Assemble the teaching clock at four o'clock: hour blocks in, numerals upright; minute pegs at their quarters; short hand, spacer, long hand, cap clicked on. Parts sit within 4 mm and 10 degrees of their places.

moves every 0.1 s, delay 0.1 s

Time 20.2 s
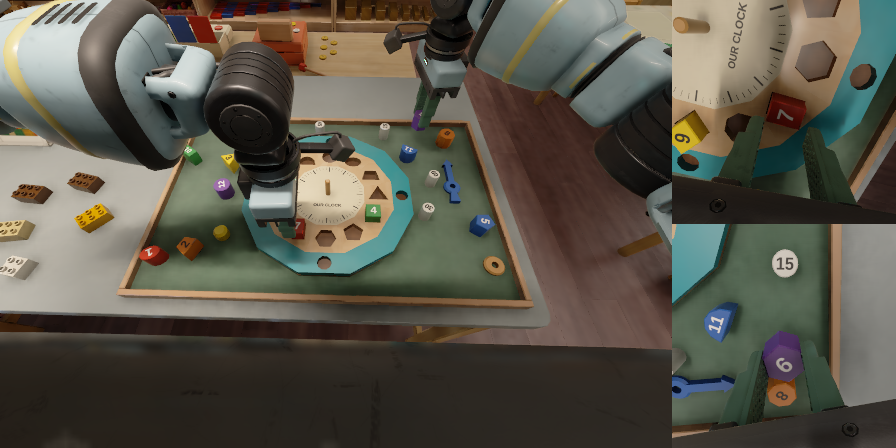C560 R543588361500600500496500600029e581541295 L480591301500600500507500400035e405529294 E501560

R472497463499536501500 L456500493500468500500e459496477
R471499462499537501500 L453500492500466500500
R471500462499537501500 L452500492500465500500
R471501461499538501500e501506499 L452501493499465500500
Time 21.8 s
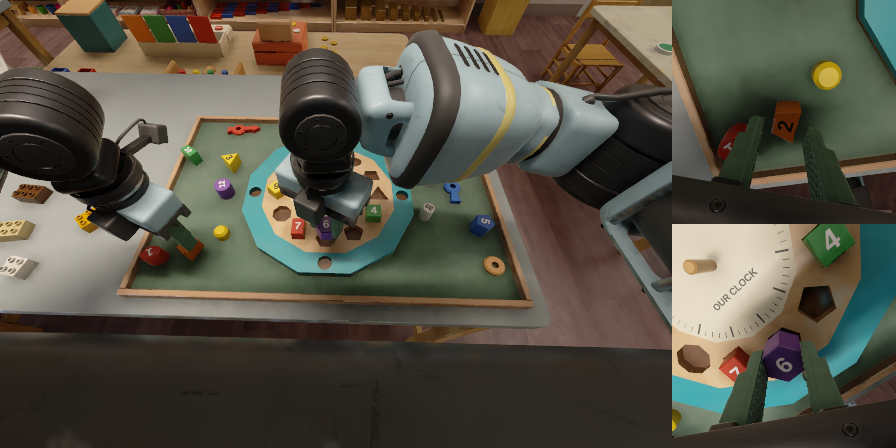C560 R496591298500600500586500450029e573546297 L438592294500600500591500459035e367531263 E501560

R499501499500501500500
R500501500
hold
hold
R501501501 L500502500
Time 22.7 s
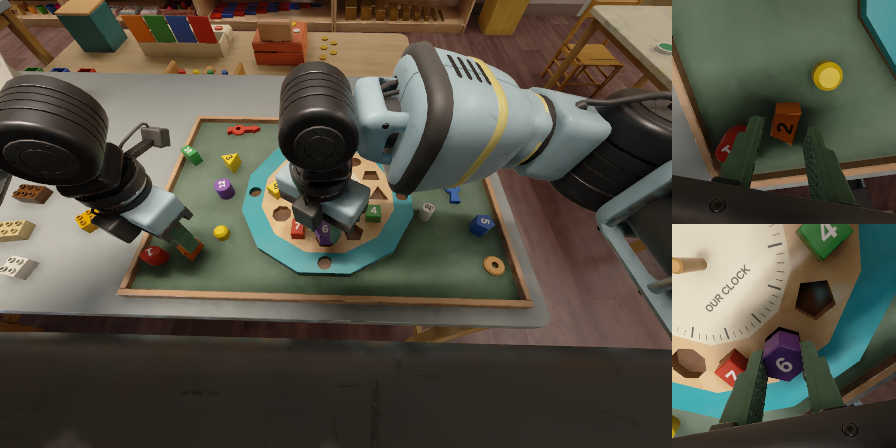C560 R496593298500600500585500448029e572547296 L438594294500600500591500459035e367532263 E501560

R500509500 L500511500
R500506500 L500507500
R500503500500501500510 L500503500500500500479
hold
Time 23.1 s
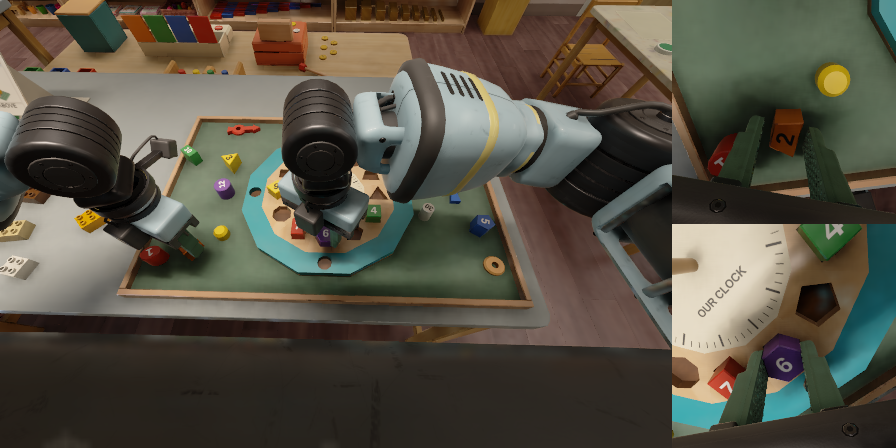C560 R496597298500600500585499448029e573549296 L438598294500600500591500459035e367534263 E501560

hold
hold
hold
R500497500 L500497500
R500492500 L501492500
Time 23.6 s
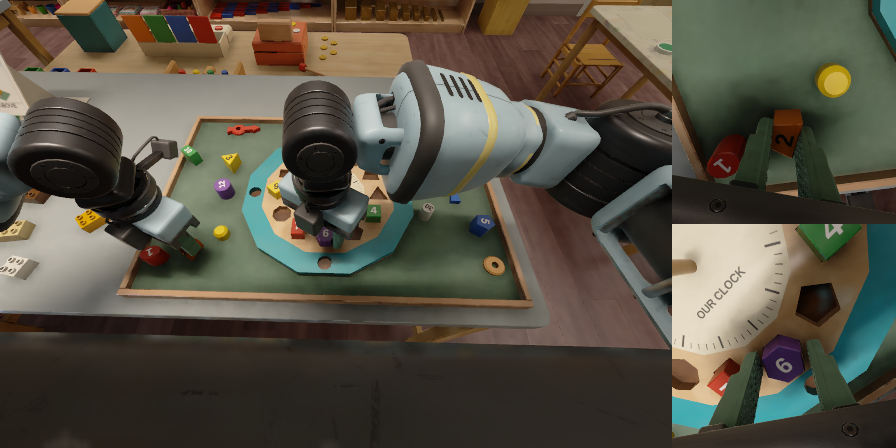C560 R496597298500600500585499447039e573549296 L438598294500600500591500459020e367534263 E501560

R500487500 L502481501500501500500
R502484500500499500506 L504471502500502500500e503485503
R511488501500496500500 L513468506500505500500e511482511
R521495502500492500500 L523470511500509500500e518483521
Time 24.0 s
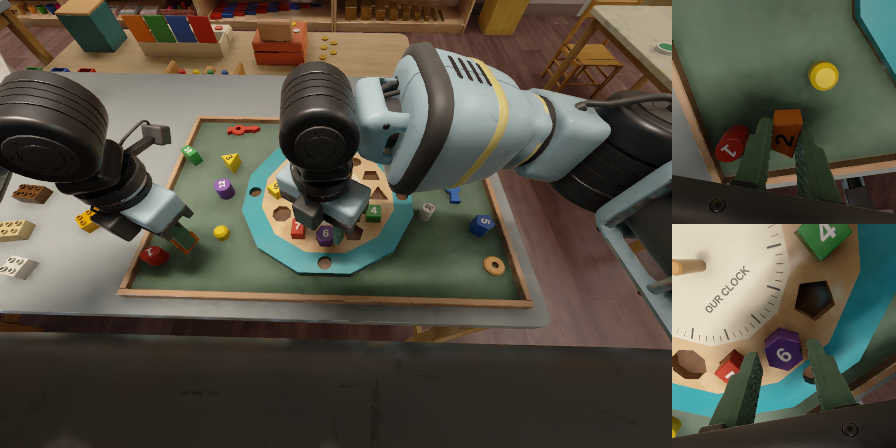C560 R497592298500600500585500448042e573547296 L439591294500600500590500457020e368530264 E501560

R536499504500487500500 L534480518500514500500e528486531
R549500506500483500500 L543490522500518500500
R557500506500480500500 L549496524500521500500
R560500505500479500500e555496477 L551499525500522500500
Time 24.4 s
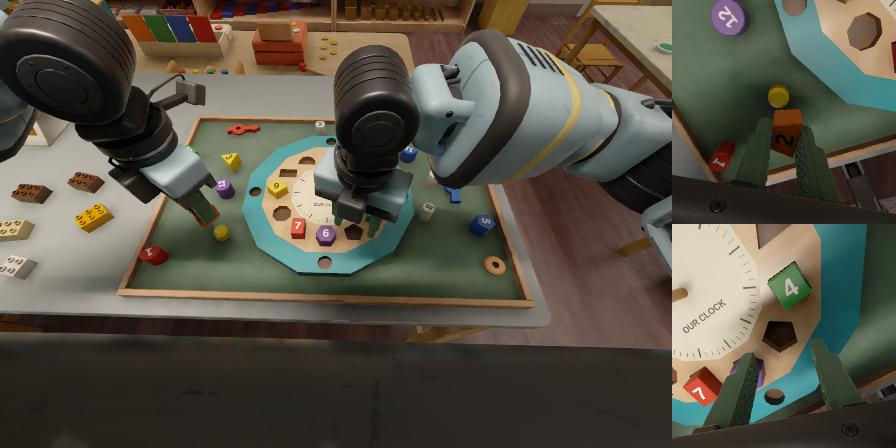C560 R512590300500600500593500464045e587546293 L453581301500600500580500440020e380524277 E501560

R560500505500479499500 L551501526500522500500
R559500506500479499500 L551500526501521500500
R559500506500479499500 L551500525501521500500e550500524
R559500506500479499500 L551500525500522499500e552498520
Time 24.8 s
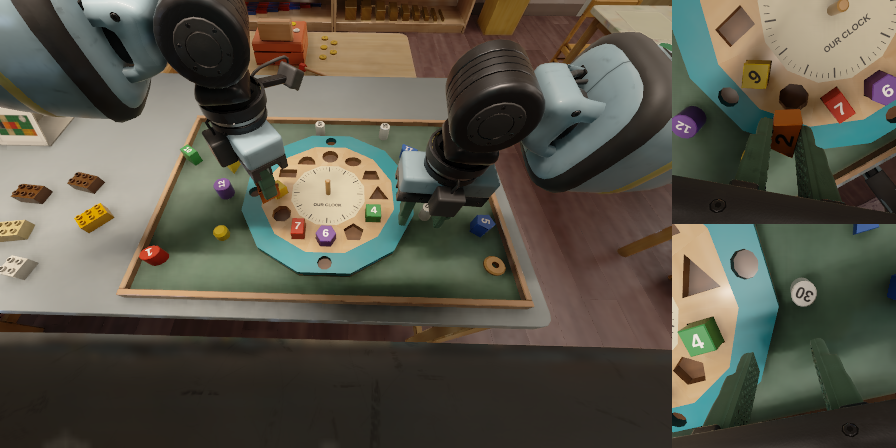C560 R538590302500600500600500496045e611545281 L475581313500600500556500417020e401524291 E501560

R553502505500481499500 L551501526500522499500
R545504504500483499500 L551502526501522500500
R530504503500489499500 L549507525501521500500
R515503502500494500500 L546514524501520499500
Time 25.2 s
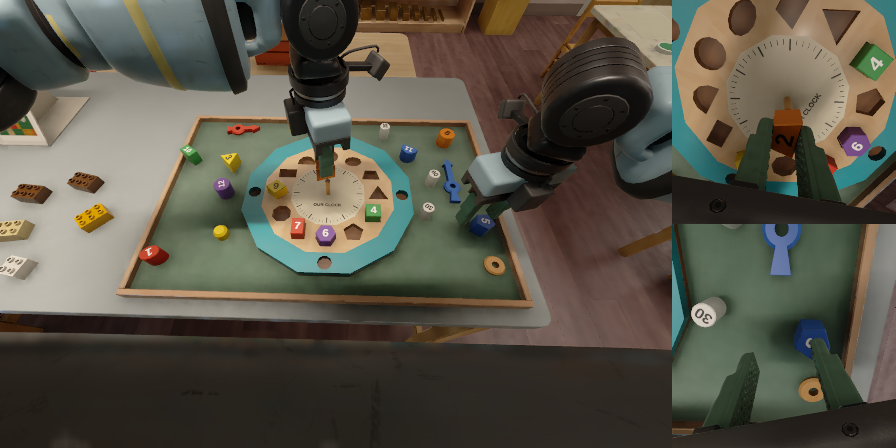C560 R561591304500600500597500524045e627544266 L498581324500600499525499403020e425525299 E501560

R505501501 L538520521501516499500
L528522516501512500500e536512499
R500500500 L517518510501508500500e521508498
L508510505
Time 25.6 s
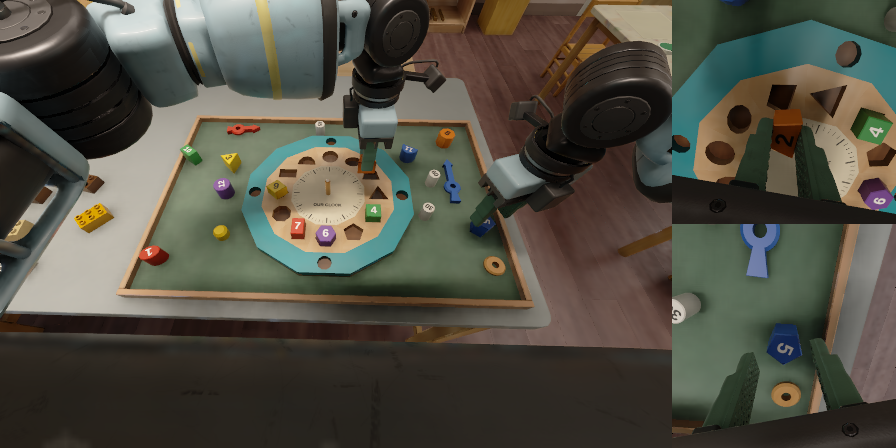C560 R565592304500600500596500529045e629544263 L515589332500600499500499400020e445531300 E501560

L502505502500501500500
hold
hold
hold
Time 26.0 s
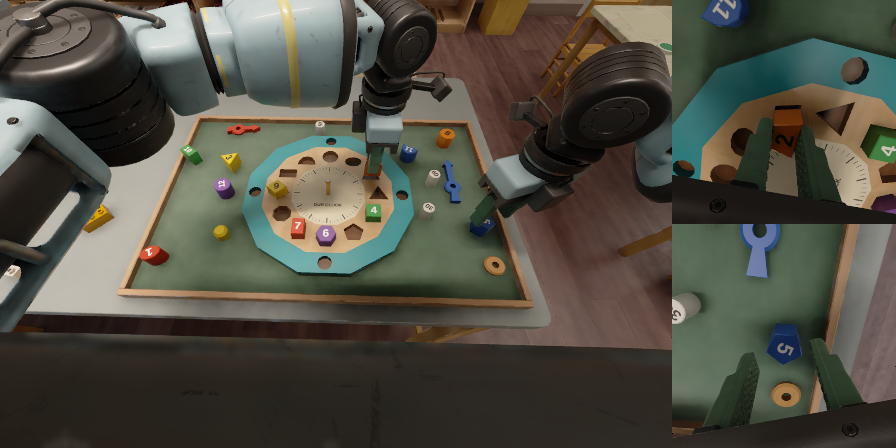C560 R565592305500600500596500529045e629544263 L518592333500600500497500400020e448532299 E501560

R500502500 L499501500
R499504500 L499503500
R499508500 L500506500
R500511499 L500508500
R501512499 L500509499
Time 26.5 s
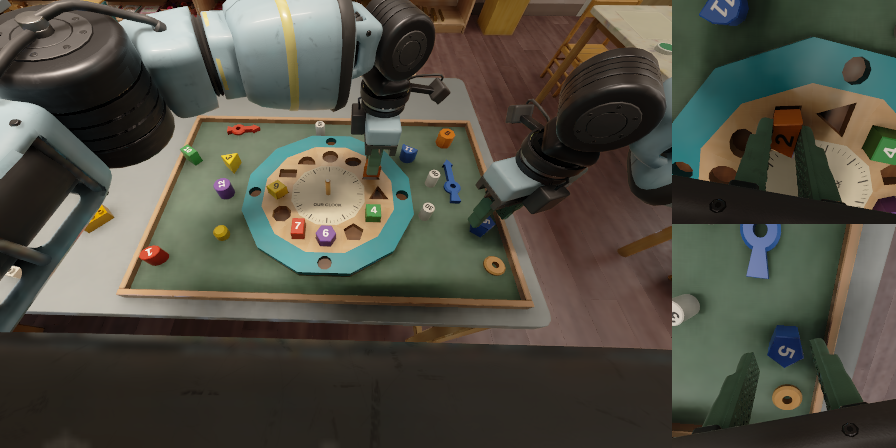C560 R565594305500600500596500529045e629545264 L517593333500600500497500400020e448533300 E501560

R500511500 L500508499
R500507500 L500505500
R500503500500500500479 L500503501500500500510
L500501500
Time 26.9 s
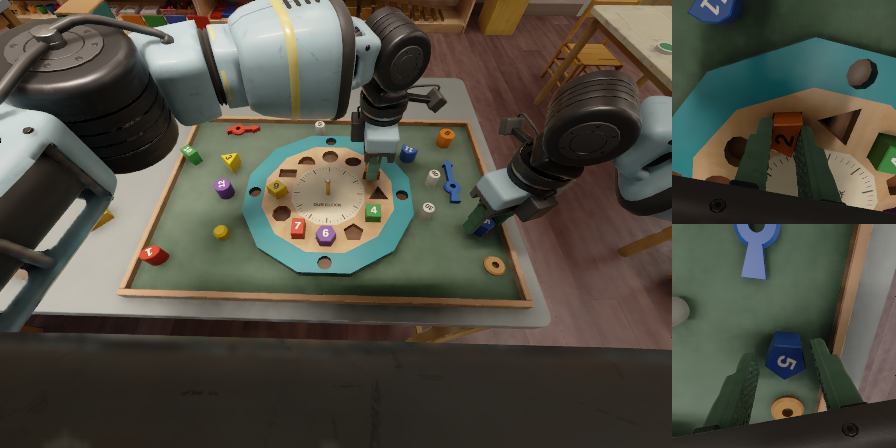C560 R565598304500600500596500529045e629547263 L517596333500600500497500400020e448535300 E501560

hold
hold
L500499500
R500496500 L500496500
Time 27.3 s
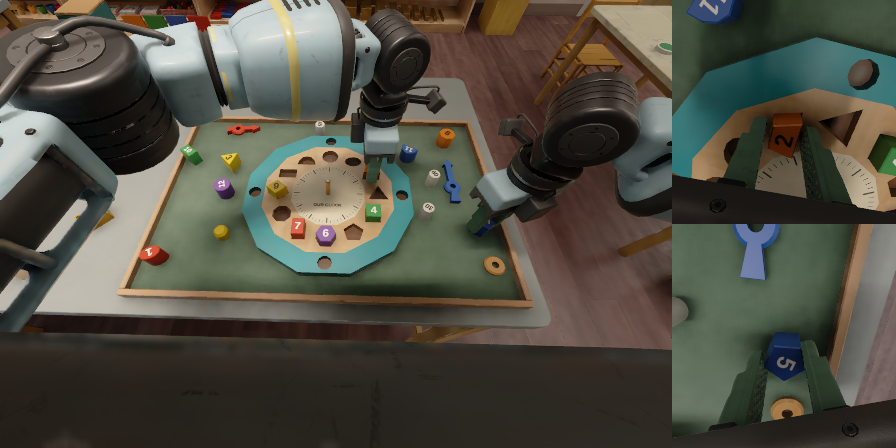C560 R565598304500600500596500529030e629547263 L517597333500600500497500400030e448535300 E501560

R499491500500499500500 L500492500
R496481500500496500500e497490505 L499487500
R491474500500491500500e496486508 L497485500500500500513
R483475499500484500500 L488489502500499500500
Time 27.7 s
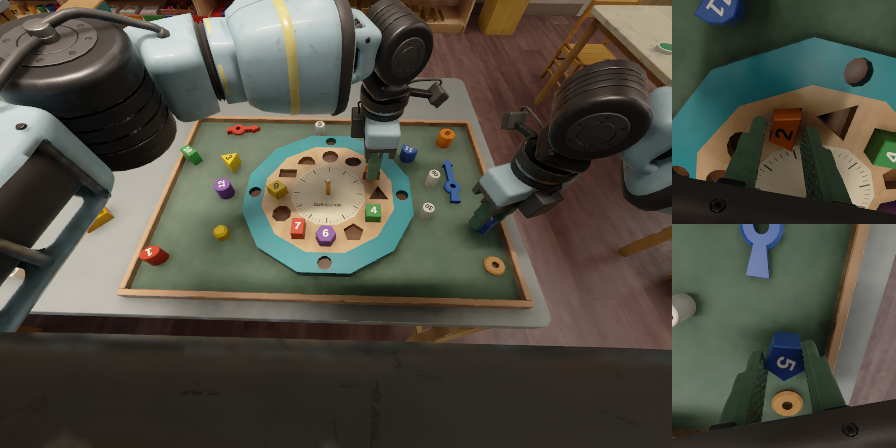C560 R564594304500600500595500532030e629545264 L517593333500600500497500400030e448534300 E501560

R474482498500476499500 L475496503500498500500
R465491498500467499500 L459499505500496500500e462495502
R458497497500461500500 L447500507500494500500e450496499
R455500497500458500500 L442500507500493500500e447498496
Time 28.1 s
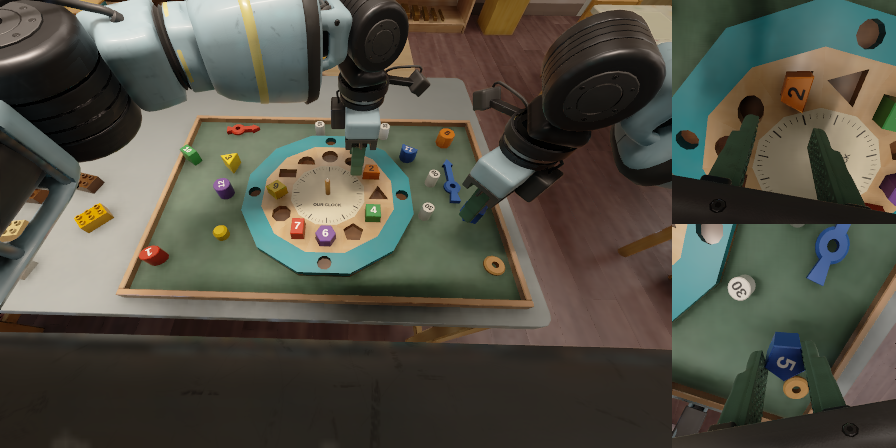C560 R553586304500600500577500563030e622542272 L507590334500600500500500400043e437531300 E501560

R453500497500456500500 L441501506500494500500e449498493
R453500496500456500500 L440500507500494500500e451499490
R453500496500456500500 L440499507499494500500e452499486
R455500497500457500500 L440500507499494500500e457499485
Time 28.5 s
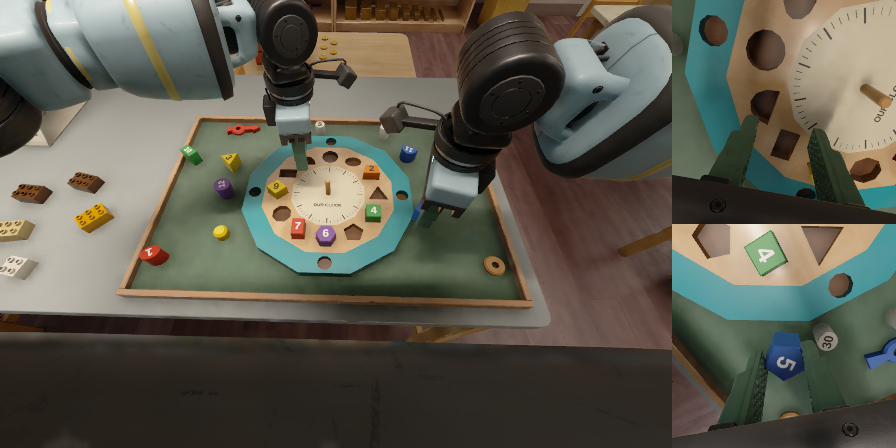C560 R533586302500600500522500598030e607542285 L481590338500600501510501401043e415530297 E501560

R457500497500459500500 L441500507500493500500
R463502497500464500500 L446502506500494500500
R471504498501471501500 L454504505500495501500
R481509499501481501500 L470504503500497501500
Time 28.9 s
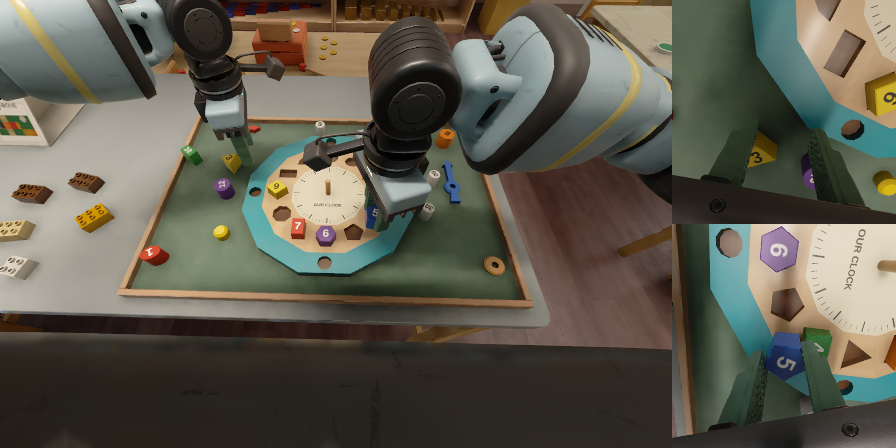C560 R515586301501600499462501592030e590542293 L455591341501600500520500402043e397531290 E501560

R489514499500489500500 L485503502
R495512499500495500500 L495502501500499500500
R498507500500498500500
R500503500 L500500500
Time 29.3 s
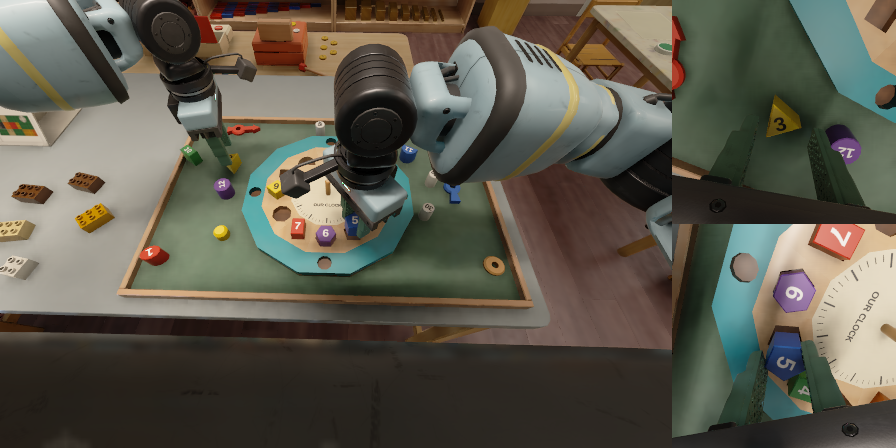C560 R508591301500600500444500583030e584545294 L446592342500600500523500403043e391533287 E501560

hold
hold
R501502500 L501502499
R501503500 L501504499500501500500
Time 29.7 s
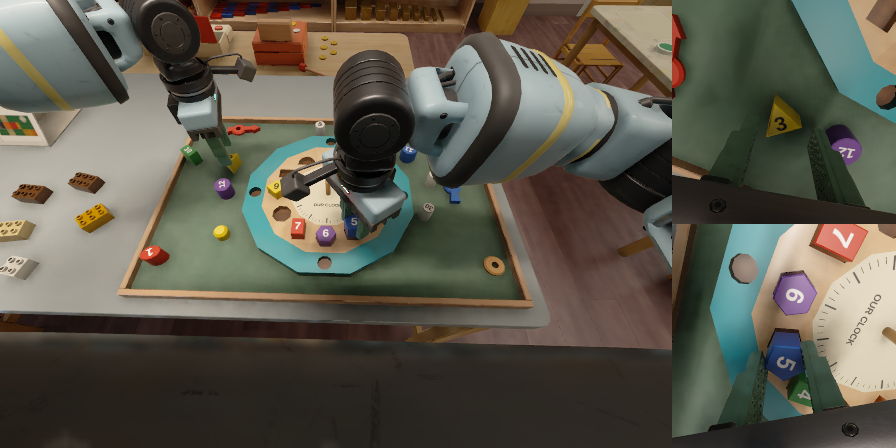C560 R508592301500600500443500582030e584545294 L446592342500600500523500403043e391533287 E501560

R501506500 L500508499
R500508500 L500510500e500501500
R500509500 L499511500
R500508500 L500510500
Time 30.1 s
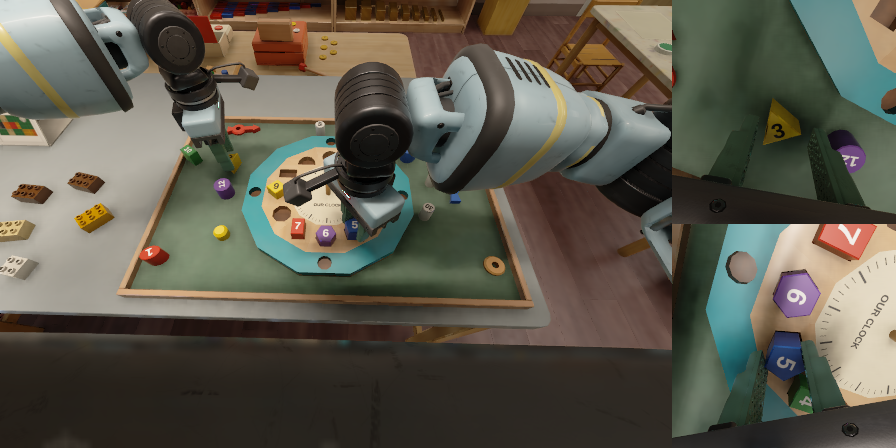C560 R509595301500600500443500582030e585547294 L446596341500600500522500402043e391533287 E501560

R500505501 L500507500
R500503500500500501510 L500503500500500500479
R500501500
hold
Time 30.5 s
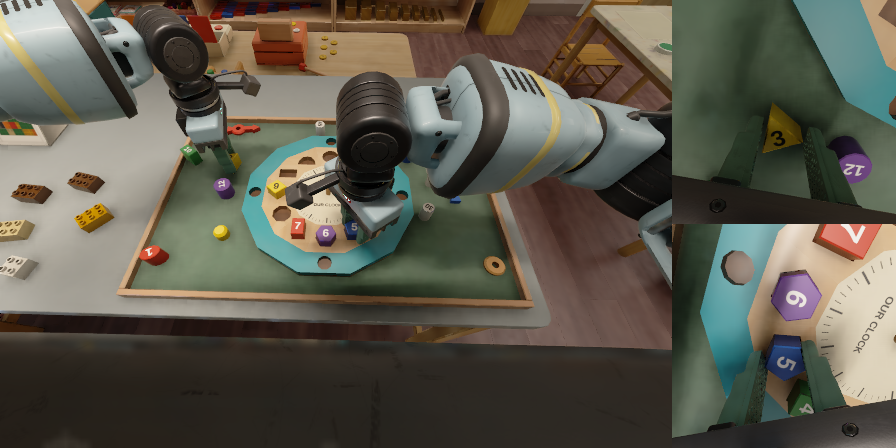C560 R509597301500600500444500583038e585548294 L446598341500600500522500402029e392534287 E501560

hold
hold
R500496500 L500496500
R500492500 L500491500
R500487500 L502480500500499500500
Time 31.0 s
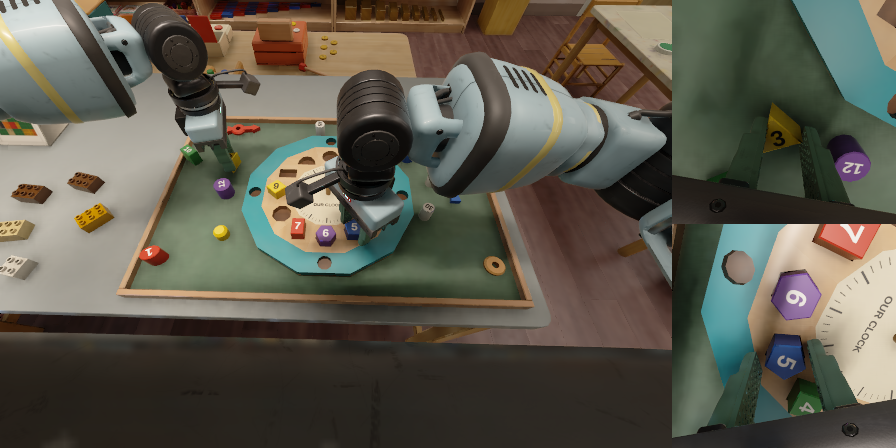C560 R509596301500600500444500583040e585548294 L446597341500600500522500402028e391534287 E501560

R501484501500501500505 L506471499500498500500
R506488507500505500500 L517468496500495500500
R514495515500510499500 L527471492500492500500e514484507
R524499527500517500500e517495495 L539480489500489500500e522485510
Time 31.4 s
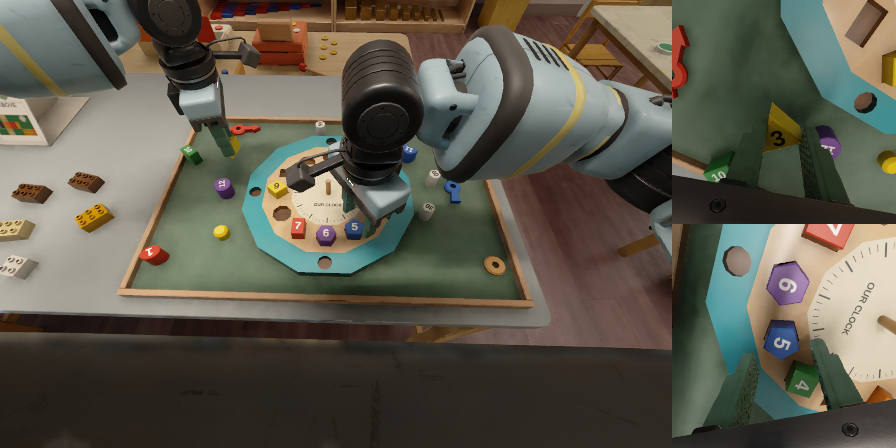C560 R511590303500600500448500585045e586545294 L452585340500600500528500404028e393530288 E501560

R532500536500524500500e523497492 L548490487500486500500e528491515
R537501542500528500500e521498492 L554497486500484500500e534495515
R538501544500529500500e519498492 L556500486499483500500e537496515
R539500545500529500500e516498493 L555501485500483500500e539497514
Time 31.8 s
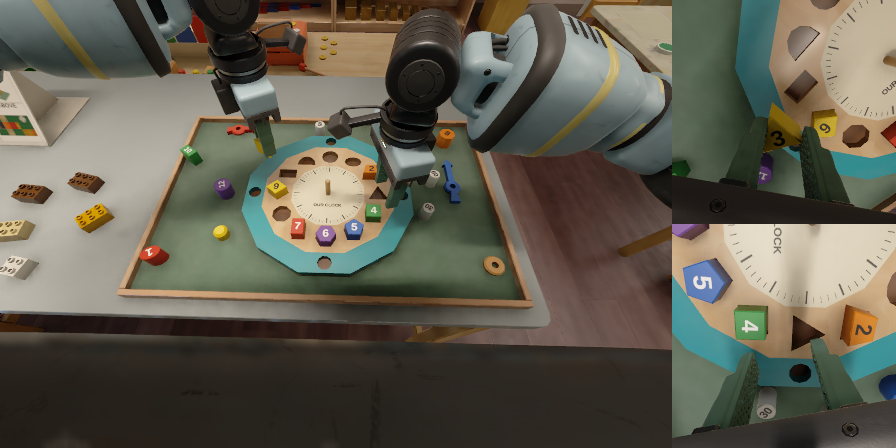C560 R525591319500600499482500598045e594544291 L473581334500600500548500412028e404525293 E501560

R539500545500529500500e511497495 L555500485500483499500e541497511
R539500544500529499500 L555500485500483499500e542498509
R539500545501529499500 L556502485500483500500e546500507
R539500544501529500500 L554508485500484500500e547503505
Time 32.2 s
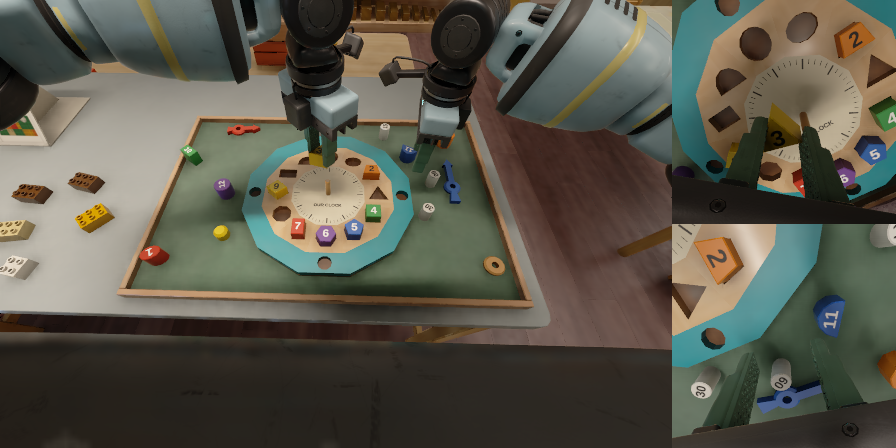C560 R542590339500600499527501596045e599543289 L497581327500600500569500428028e423524298 E501560

R538500543501528500500 L551514486500485500500e545505502
R533502538501525500500 L542520489500487500500
R526504530501520499500 L532522492501490499500
R515504519500512499500 L519516495501494499500
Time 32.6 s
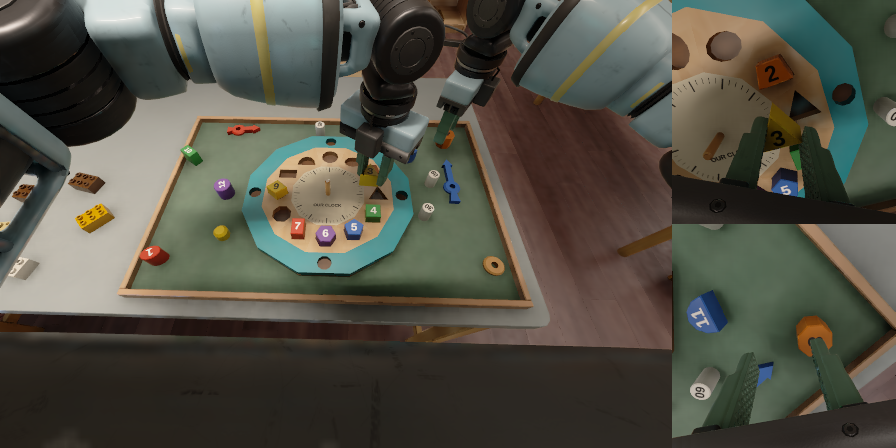C560 R557591356500600500563501578045e597542290 L518588322499600500583500444028e443526300 E501560

R506503510500506500500 L508508498
L502504499500499500500
hold
R500500500 L500500500
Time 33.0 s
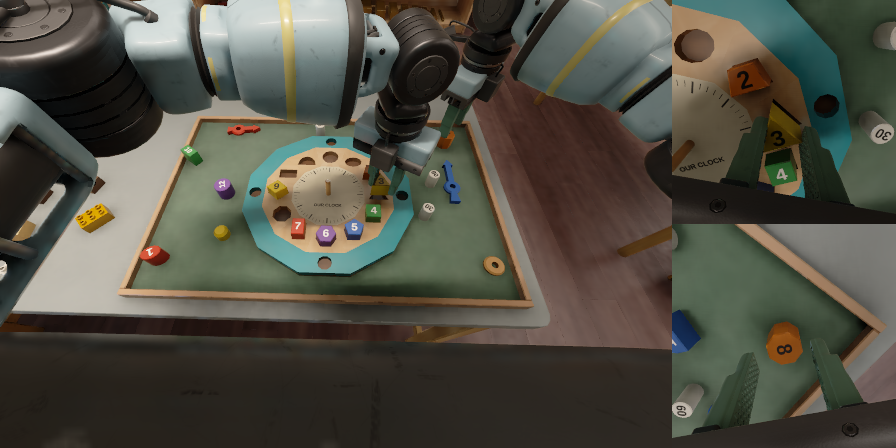C560 R560592360500600499569501572045e594542291 L521592321500600500585500447028e447529299 E501560

hold
R500501500
R500502500 L500501499
R501504500500501500500 L500503498
R501508500 L500506498
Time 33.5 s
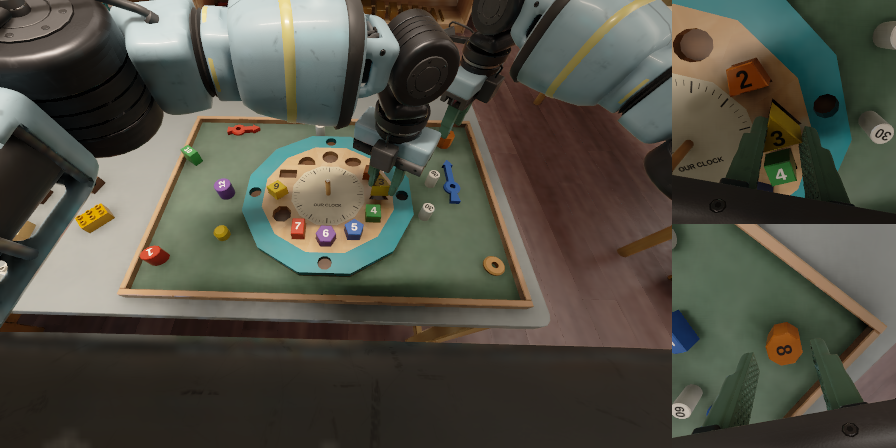C560 R561593360500600500569500572045e594542291 L521592321500600500585500447028e447529299 E501560

R500511500 L500508500
R500512500 L500508500
R500511500 L500508500
R500507500 L500505500
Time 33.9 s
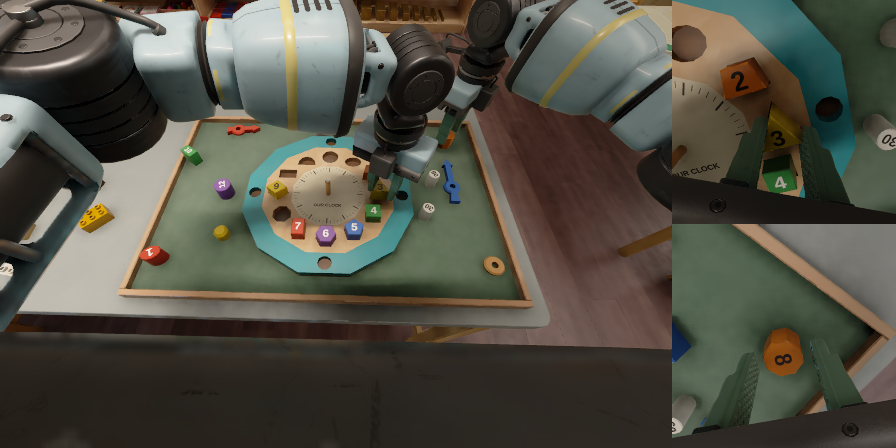C560 R561597360500600500570500572045e594544291 L521596320500600500585500447028e447531300 E501560

R499503500500500500479 L500502500500501500510
hold
hold
hold
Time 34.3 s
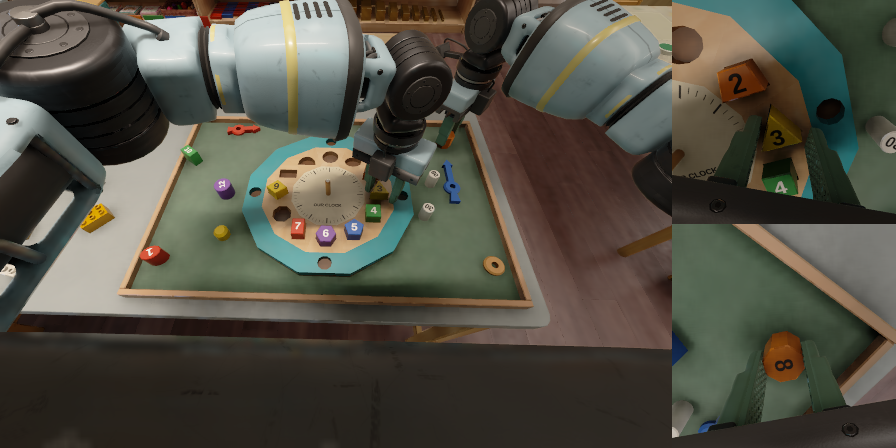C560 R561599360500600500570500572030e594545291 L521597320500600500585500447038e447532300 E501560

R500499500
R500496500500500500494 L500497500
R500491500 L500491500
R499480499 L500482500e499487499
R496470497500499500500 L497475501500500500508
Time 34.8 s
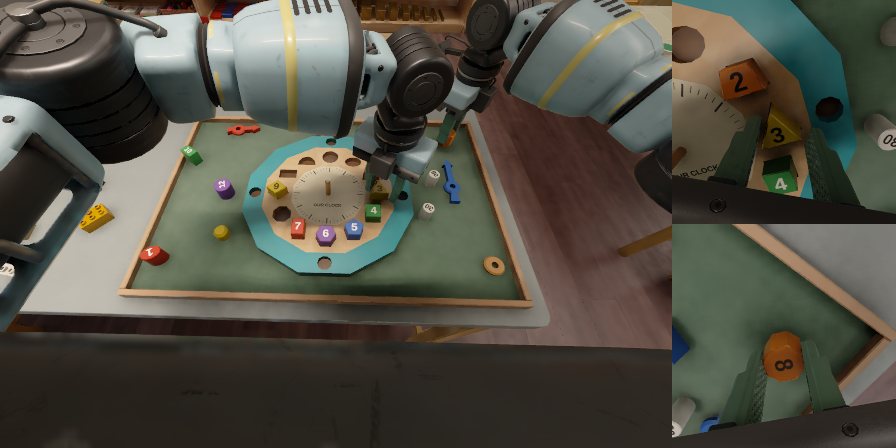C560 R561597360500600500570500572030e594545291 L521595320500600500585500447038e447531300 E501560

R488467493500497500500e500483501 L486478504
R480471489500495500500e499484501 L473486508
R468481483500492500500 L458494512499501500500
R460491477500490500500 L447498515500502500500
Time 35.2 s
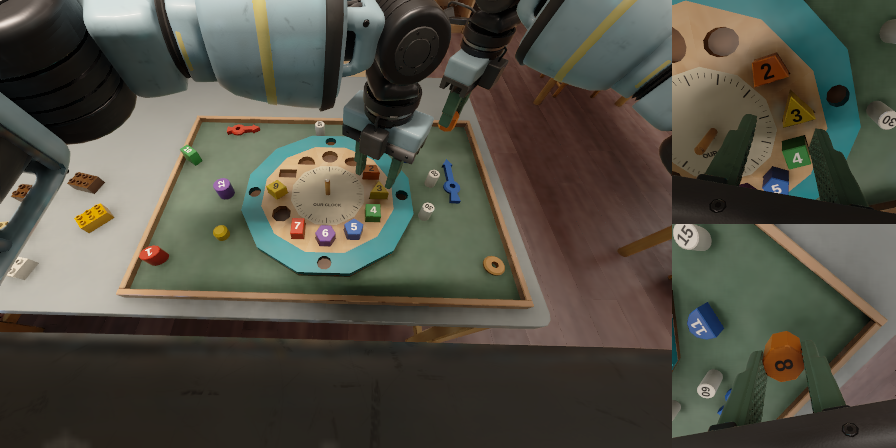C560 R556584357500600500566500575030e594538291 L515586322500600500585500447046e441525300 E501560

R454497473500489500500 L442500516500502500500e449499496
R451500471499488500500 L442500516500502500500e452498493
R450500471499487500500 L441500517500502500500e453499490
R451500472500487500500 L441501517500502500500
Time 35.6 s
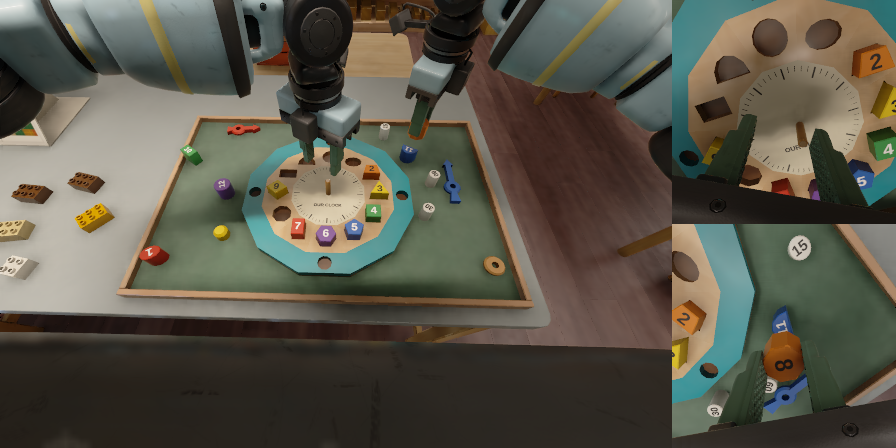C560 R536581346500600500553500585030e590538293 L491585329500600500583500444046e420525298 E501560

R451500472500488501500 L441500517500502500500
R451500471499488501500e473499507 L441500516499502501500
R450500471500488500500e471497506 L441500517499502501500
R450500471500488500500 L441501517500502500500
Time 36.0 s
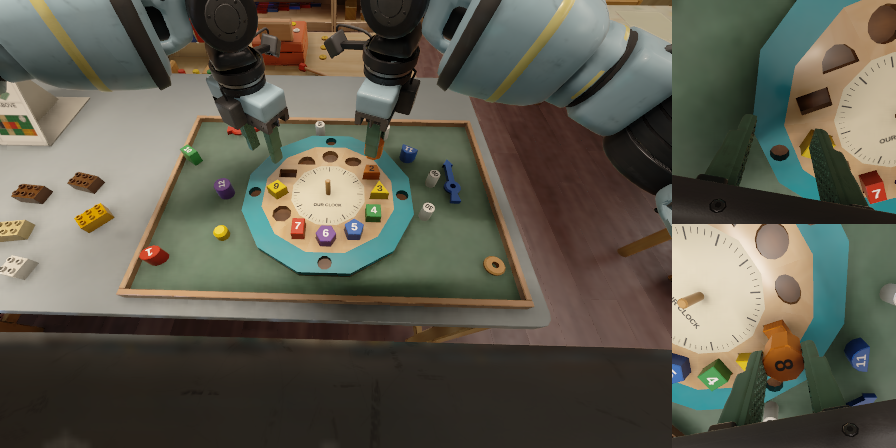C560 R515581333500600500536500593030e580539296 L465585336500600500581500441046e401527292 E501560

R450500471500487500500 L441503516e471501483
R451501472500487500500 L442505516500501500500
R454507473500489501500 L446510515500502501500
R458515475499490501500 L453515513500502501500
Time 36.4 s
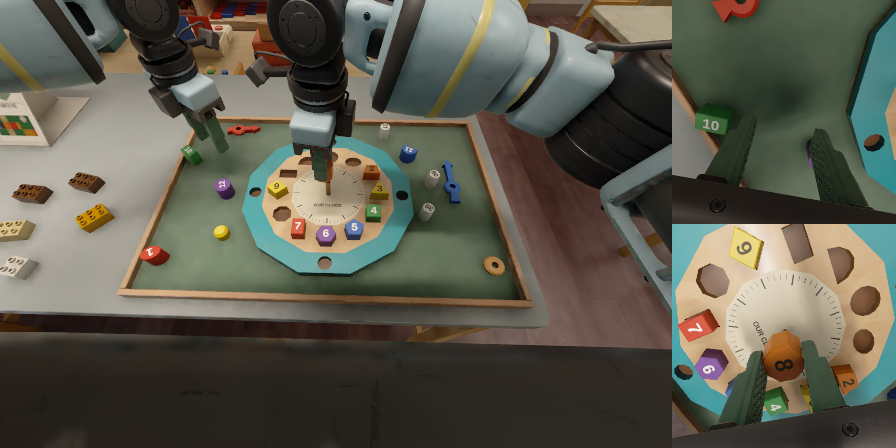C560 R493582321501600500517500599030e565539298 L439587344501600500580499439046e389528285 E501560

R466520480500491500500 L468513509
R475522485500494500500 L483508505
R486516491500497501500 L494503502
R494509497500498500500
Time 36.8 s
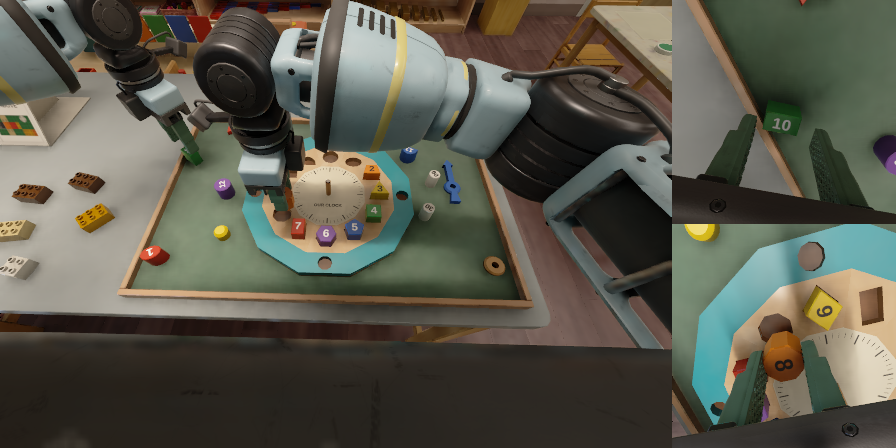C560 R477590312500600500504500600030e552543297 L424592348500600500578500438046e384532282 E501560

R498503499500499500500
hold
R501500500
hold
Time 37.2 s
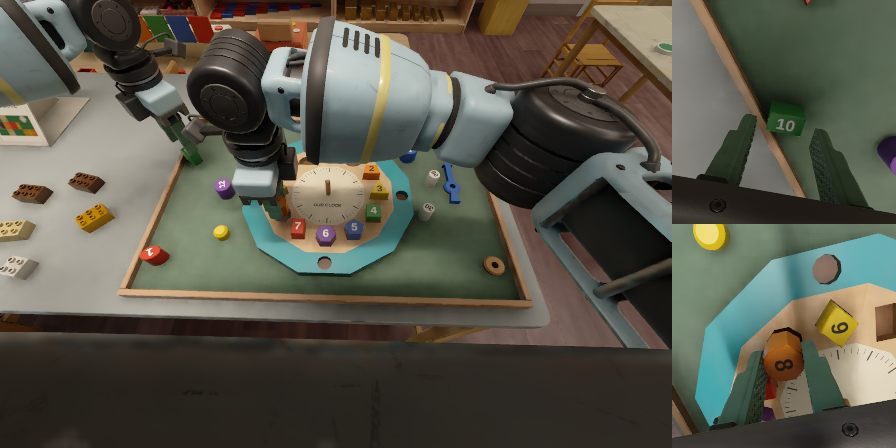C560 R476592311500600500503500600030e551544296 L424592348500600500579500438046e384532282 E501560

hold
hold
R500501501 L500502500
R501503501 L501505499
R500506500 L501508499
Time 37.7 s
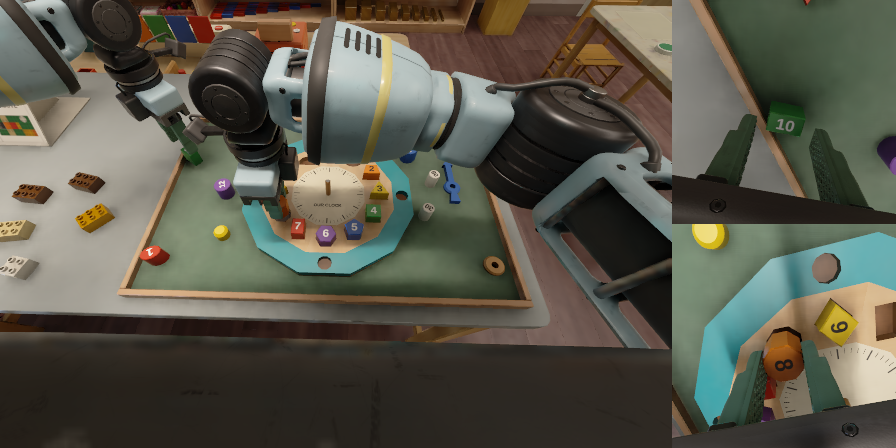C560 R476592311500600500503500600030e551545296 L424592348500600500579500438046e384532282 E501560

R500508500e501501500 L500510500
R500509500 L500512500
R500509500 L500512500
R500506500 L500507500
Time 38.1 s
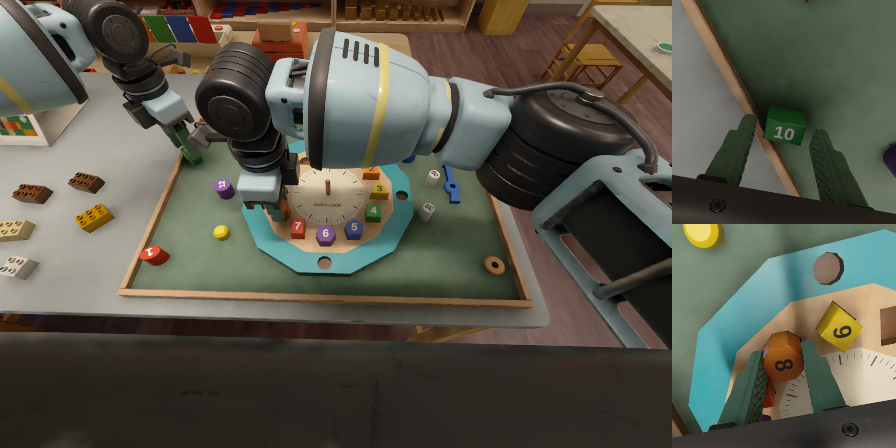C560 R476595311500600500503500600030e551545296 L424597348500600500579500438046e384534282 E501560

R500502500500500500510 L500503500500499500479
hold
L500500500
hold
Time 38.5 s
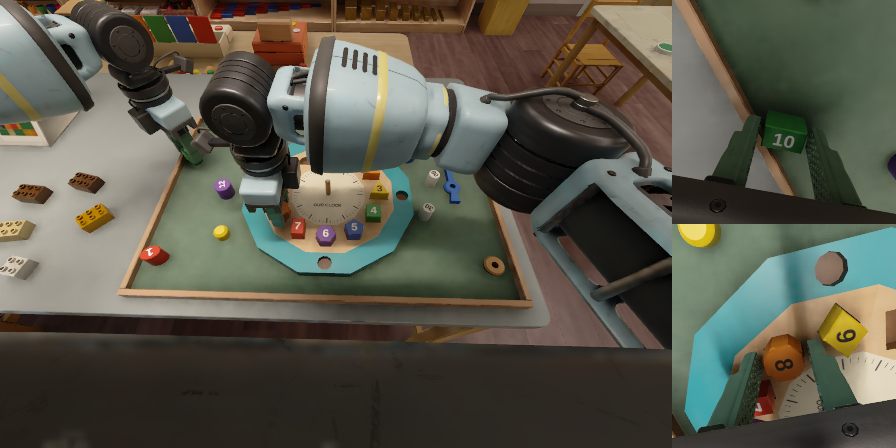C560 R476597311500600500503500600040e551546296 L424599348500600500579500439033e384535282 E501560

L500499500
R500496500 L500496500e501494501
R500491500 L500491500
R500482500 L502484500
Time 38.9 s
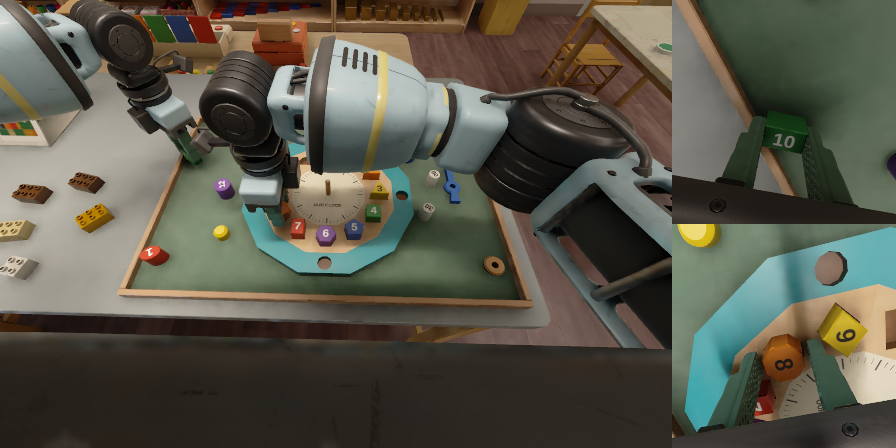C560 R476596311500600500503500600040e551546296 L424598348500600500579500439032e384534282 E501560

R503476501500501500495 L504481499500499500500
R511478507500503500500 L511485497500496500500
R522486514500505500500 L520492495500493500500
R535493522500508500500 L531497493500490500500
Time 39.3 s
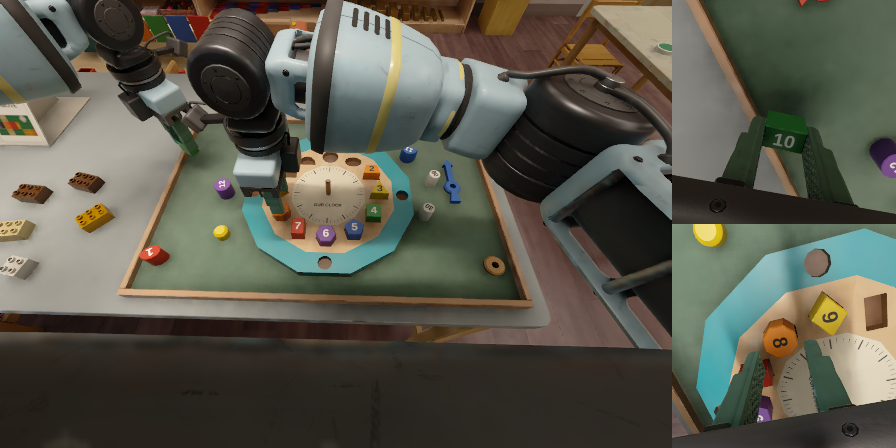C560 R478588312500600500505500600035e553542297 L426591347500600500581500441032e385531282 E501560

R545498527500510500500e539497501 L539499491500487500500
R551500530500511500500e541497499 L546500488500484500500e517495513
R552500531500512500500e539499497 L550500487500483500500e521494514
R552501531500512500500e536500496 L551500487500482500500e525496514
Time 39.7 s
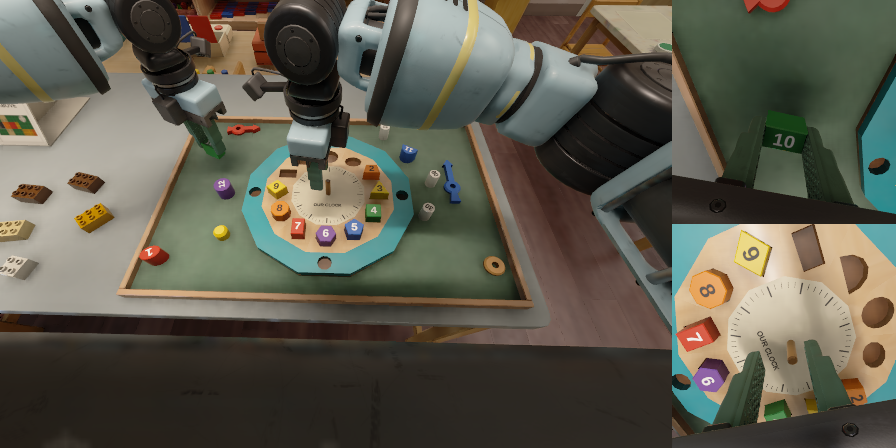C560 R496586323500600500519500598035e568541297 L443590343500600500591500458032e391530286 E501560

R553501532500512499500 L551500488500482499500e526498514
R553502532500512499500 L548500489500483499500e527497513
R551505531500512500500 L543500490500485500500
R547511528500511500500 L533502491500488500500
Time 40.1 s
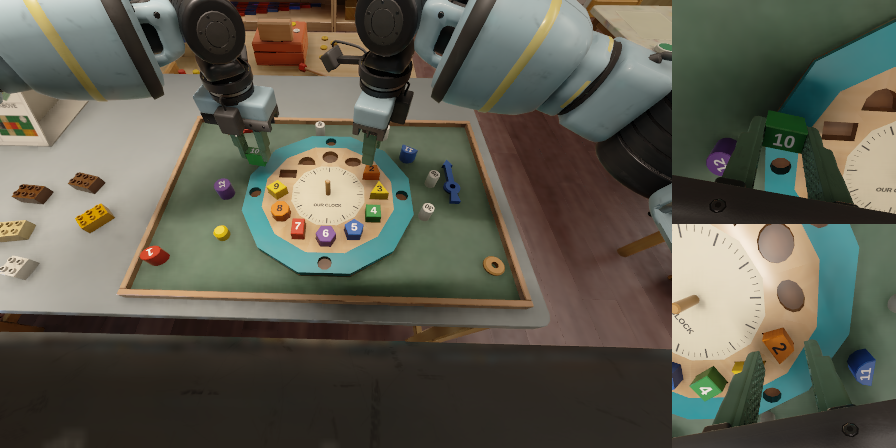C560 R519586337500600500537500593035e583540295 L465590338500600500599500483032e402528293 E501560

R541514524500509500500 L523503494500492500500
R526512516500506499500 L513503497500495499500
R513508508 L506502499
R504504503501501500500 L502502499
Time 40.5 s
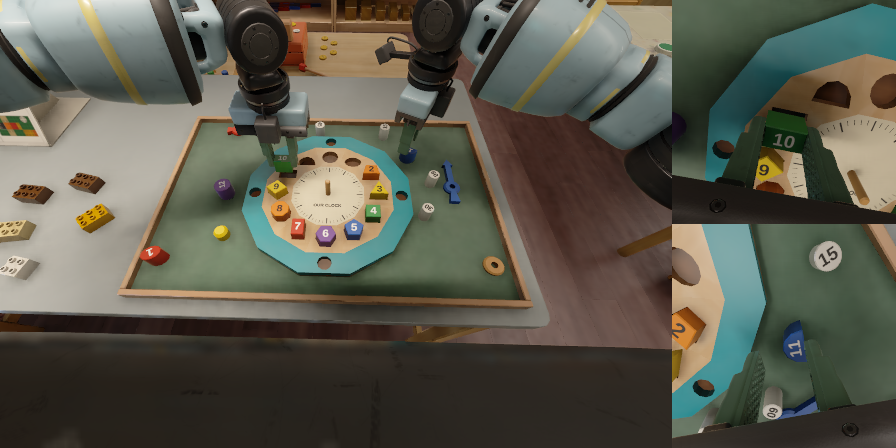C560 R537592347500600499549501587035e590543293 L476592335500600500600500496032e409529295 E501560

L501501500500500500500
L500500500
hold
hold
